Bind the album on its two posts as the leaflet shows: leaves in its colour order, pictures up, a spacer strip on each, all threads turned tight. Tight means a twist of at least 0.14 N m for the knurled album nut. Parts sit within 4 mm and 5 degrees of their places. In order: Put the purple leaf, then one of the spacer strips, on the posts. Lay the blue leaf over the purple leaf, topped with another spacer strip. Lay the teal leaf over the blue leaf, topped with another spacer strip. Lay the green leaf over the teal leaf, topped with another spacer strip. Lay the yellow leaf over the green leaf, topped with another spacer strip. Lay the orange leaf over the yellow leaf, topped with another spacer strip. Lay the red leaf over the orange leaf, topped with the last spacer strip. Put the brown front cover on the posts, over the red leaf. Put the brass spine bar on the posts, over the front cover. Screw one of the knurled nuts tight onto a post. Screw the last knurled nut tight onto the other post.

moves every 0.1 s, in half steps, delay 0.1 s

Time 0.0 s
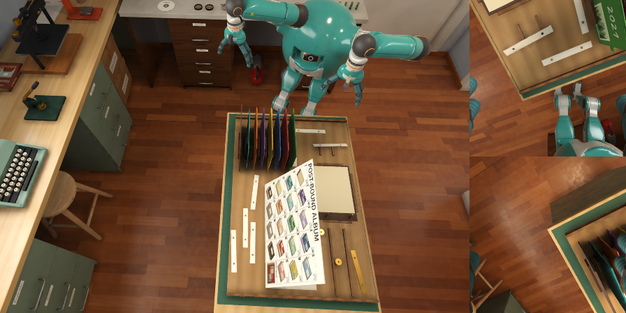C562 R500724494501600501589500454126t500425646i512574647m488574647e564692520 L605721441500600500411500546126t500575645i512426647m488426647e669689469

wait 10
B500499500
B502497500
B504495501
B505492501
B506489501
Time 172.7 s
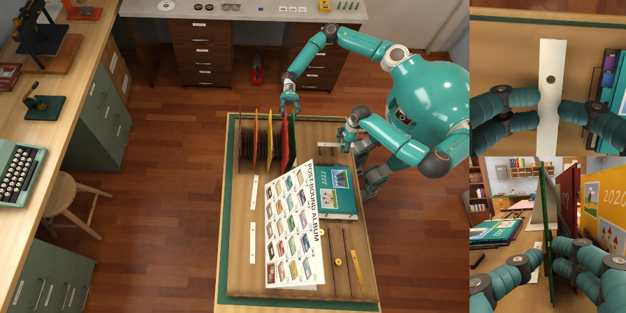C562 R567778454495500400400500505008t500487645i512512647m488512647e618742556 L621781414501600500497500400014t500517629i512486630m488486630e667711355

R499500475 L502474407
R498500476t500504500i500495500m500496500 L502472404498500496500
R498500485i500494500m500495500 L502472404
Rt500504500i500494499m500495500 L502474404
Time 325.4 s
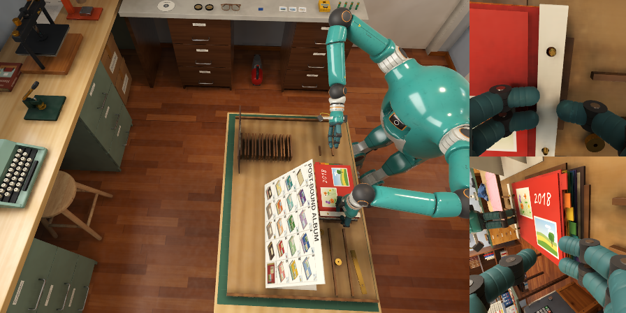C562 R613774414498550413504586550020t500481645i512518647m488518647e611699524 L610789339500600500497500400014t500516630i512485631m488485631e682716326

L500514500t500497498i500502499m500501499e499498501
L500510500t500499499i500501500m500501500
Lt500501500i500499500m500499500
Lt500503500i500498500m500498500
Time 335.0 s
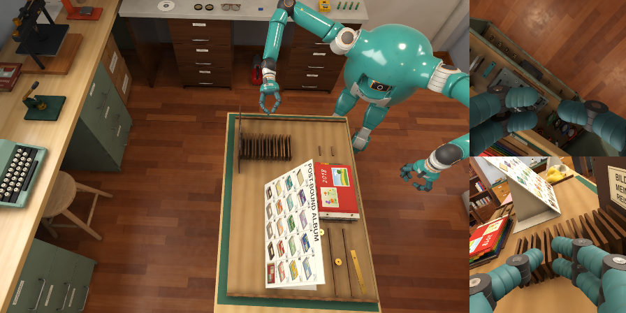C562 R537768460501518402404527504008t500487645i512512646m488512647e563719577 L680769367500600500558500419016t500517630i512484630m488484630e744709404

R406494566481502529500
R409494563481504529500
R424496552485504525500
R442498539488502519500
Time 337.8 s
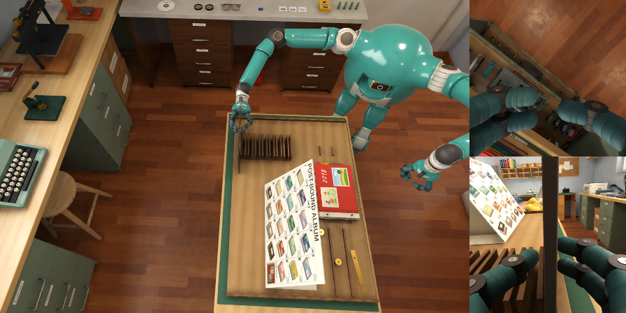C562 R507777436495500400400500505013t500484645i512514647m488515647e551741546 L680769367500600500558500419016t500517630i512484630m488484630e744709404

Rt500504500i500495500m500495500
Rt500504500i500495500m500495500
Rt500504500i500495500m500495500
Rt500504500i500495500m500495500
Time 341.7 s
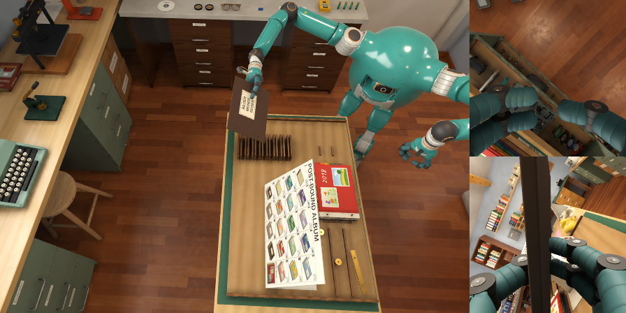C562 R519734449487500401450587506000t500492644i512507646m488506646e569722569 L680762387506600504561499421016t500517630i512484630m488484630e750705395

Ri500481490m500483492 B505531466
B506533463
B506535461
B506537459
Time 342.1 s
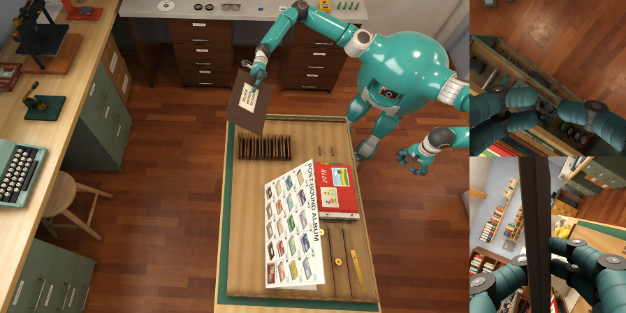C562 R521734458477500403451587511000t500492644i512507646m488506646e584722573 L675762379506600503552500415016t500517630i512484630m488484630e745705380

B506538458
B507538457
B507538457
B507538457
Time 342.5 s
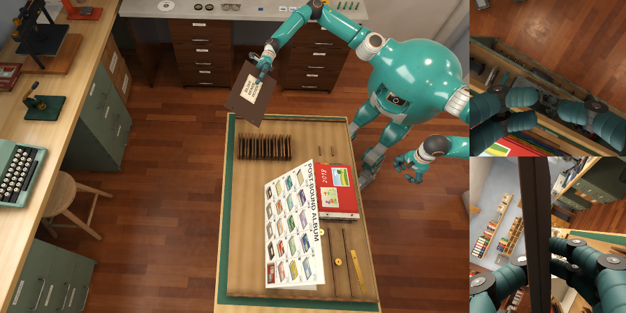C562 R525734469464500407453587518000t500492644i512507646m488506646e602722575 L668762371506600502541500409016t500517630i512484630m488484630e737705363

B506537458
B506536459
B506535461
B506533464
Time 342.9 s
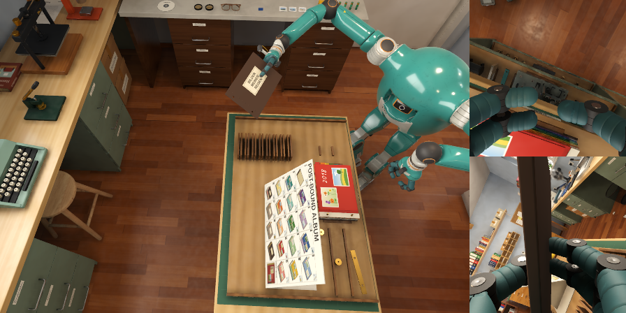C562 R531734479453500412456587523000t500492644i512507646m488506646e620722575 L660762365507600502529500404016t500517630i512484630m488484630e728705348

B505530467
B504527469
B504524472
B503521476
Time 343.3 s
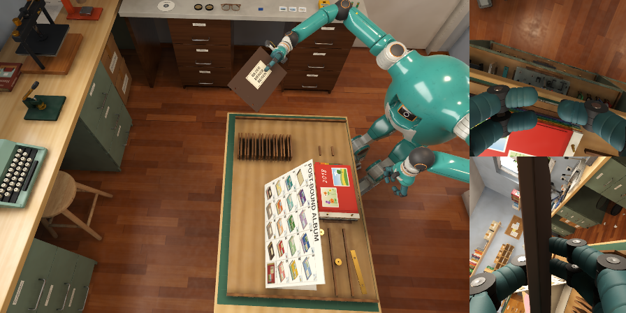C562 R536734487445500417458587528000t500492644i512507646m488506646e634722573 L653762360507600501519500402016t500517630i512484630m488484630e720705337

B502517481
B502513486
B502509490
B501505494
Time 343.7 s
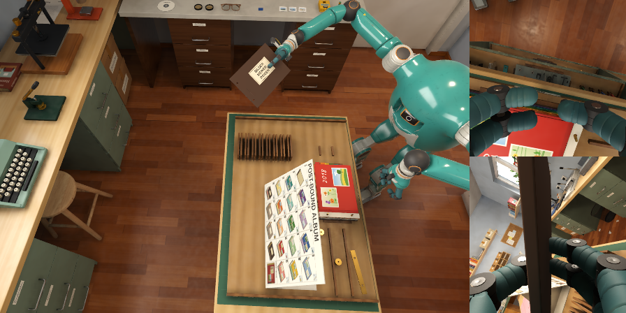C562 R539734490440500420460587530000t500492644i512507646m488506646e640722572 L649762358507600501514500401016t500517630i512484630m488484630e715705332

B501503496
B505507491
B510515481
B516523472
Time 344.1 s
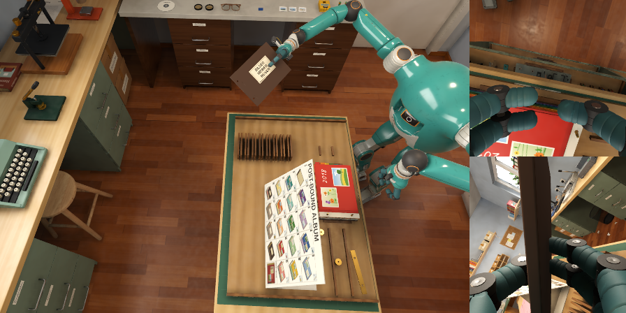C562 R539734493438499421460587530000t500492644i512507646m488506646e643722571 L647762358507600500512499401016t500517630i512484630m488484630e710705329

B520528465
B522530462
B521529463
B518526468
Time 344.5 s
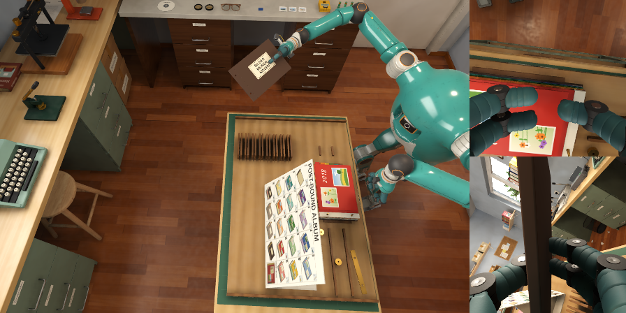C562 R540734498430500428464587535000t500492644i512507646m488506646e651722565 L632762352507600500501500400016t500517630i512484630m488484630e692705318

B514520476
B508512485
hold
hold
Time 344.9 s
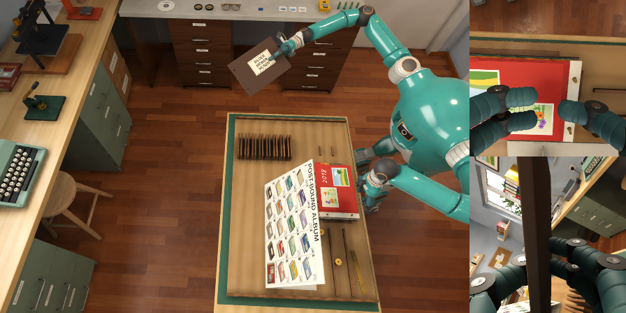C562 R540734501426500433466587537000t500492644i512507646m488506646e655722562 L623763350507600499495500400016t500517630i512484630m488484630e683705313

hold
hold
hold
hold
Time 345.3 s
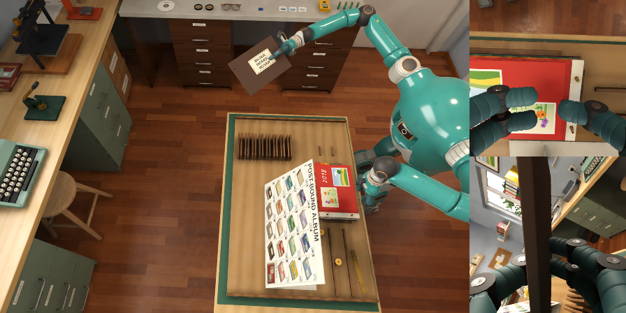C562 R540734502426500433466587537000t500492644i512507646m488506646e655722562 L623762351507600499495500400016t500517630i512484630m488484630e684705313

hold
R516502482500494500500
R535504462500486500500
R553504443500478500500
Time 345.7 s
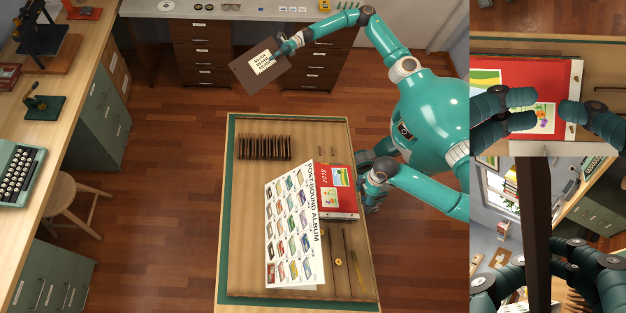C562 R543734499428500430465587536000t500492644i512507646m488506646e656722563 L623762351507600499495500400016t500517630i512484630m488484630e684705313

R564506434499472501500
R571508427499470501500
R572508422500470500500
R574506421500468500500
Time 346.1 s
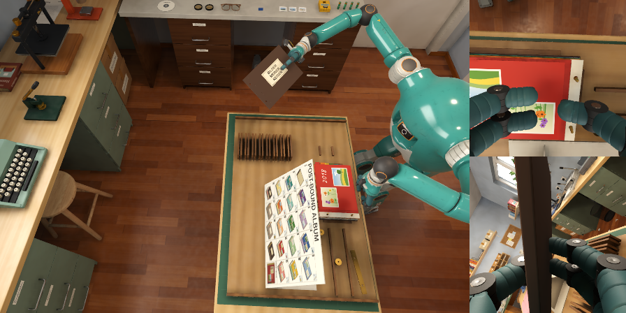C562 R557736485443500418458586528000t500492644i512507646m488506646e657721564 L623762351507600499495500400016t500517630i512484630m488484630e684705313

R574506421500468500500
R572508420500468500500
R572508420500468500500
R572508422500468500500
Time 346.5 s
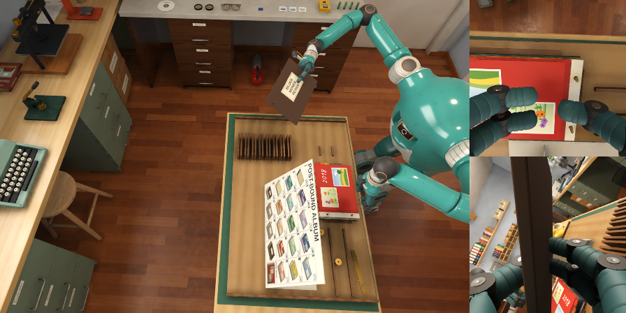C562 R573737467464500407453586518000t500492644i512507646m488506646e655722563 L623762351507600499495500400016t500517630i512484630m488484630e684705313

R572508422500468500500i500480489m500484492
R572512422499470499500
R572520422498472493500e468502481
R570536428501478484500
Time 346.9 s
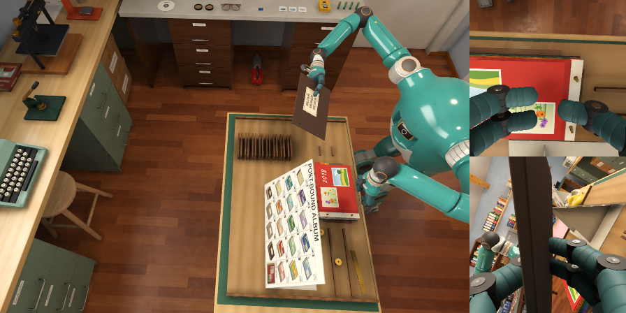C562 R590740450486500401451587507000t500491644i512507646m488506646e649723559 L623762351507600499495500400016t500517630i512484630m488484630e684705313

R566552435501486476500
R559574448502494466500
R555582456504498460500
R552584456506500459500
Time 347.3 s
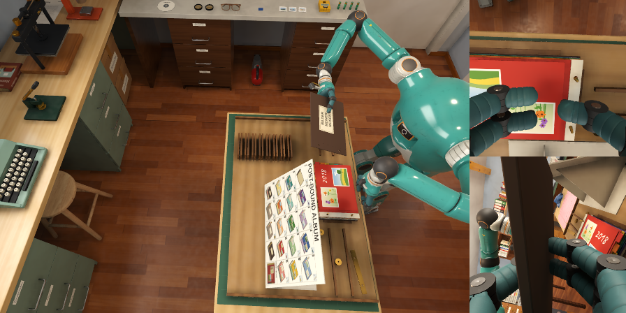C562 R604753437495503400469595504000t500491644i512507646m488506646e643727556 L623762351507600499495500400016t500517630i512484630m488484630e684705313

R549582453504502460500
R539570443503502467500
R527552430503502476500
R514532412504500487500
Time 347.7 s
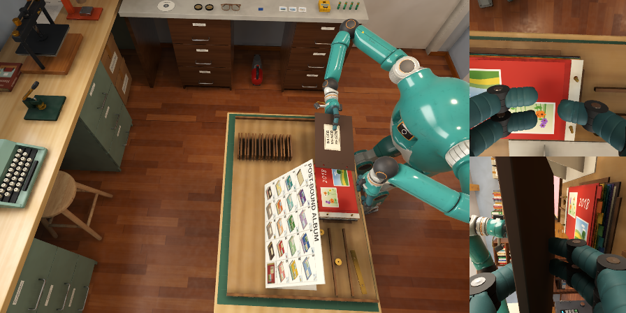C562 R613769426495507400496600508000t500491644i512507646m488506646e634739550 L623762351507600499495500400016t500517630i512484630m488484630e684705313

R505516398
R500508388
R496506390500500500500
R493504396
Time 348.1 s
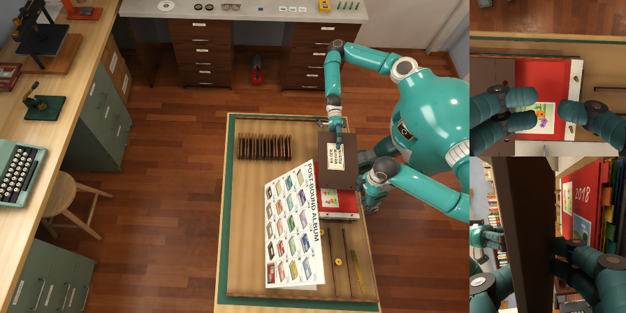C562 R614772404496509400500600509000t500491644i512506646m488506646e626766534 L623762351507600499495500400016t500517630i512484630m488484630e684705313

R492502400e486586397
R493502417
R494500439
R497500468
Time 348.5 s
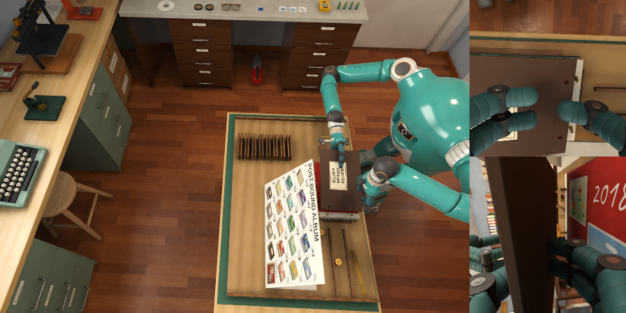C562 R613773384496509400500600509000t500491645i512506645m488506646e624779515 L623762350507600499495500400016t500517630i512484630m488484630e684705313

hold
hold
R499500501499500499500
hold
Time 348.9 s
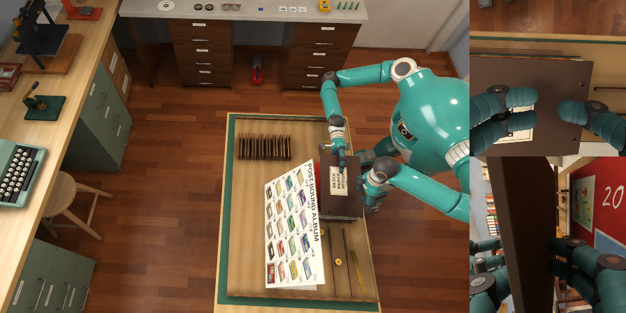C562 R613773382495509401500600509000t500491645i512506645m488506646e624780514 L623762351507600499495500400016t500517630i512484630m488484630e684705313

hold
R496494499504494501500
R487488502507492501500
R485488505
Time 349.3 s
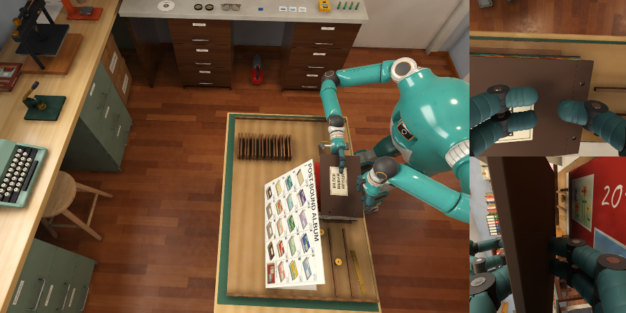C562 R612772382498511401500599511000t500491645i512506645m488506646e620771515 L623762351507600499495500400016t500517630i512484630m488484630e684705313

hold
hold
hold
R501506499t500523486i500481490
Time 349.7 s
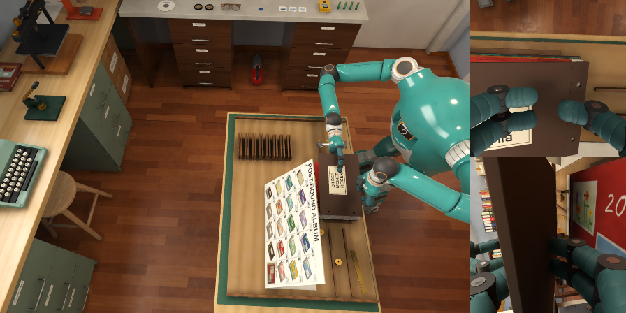C562 R611772382499512401500599512000t500491645i512506645m488506646e619769515 L623762351507600499495500400016t500517630i512484630m488484630e684705313

R504514498
R503518500
R501516501
R500516500
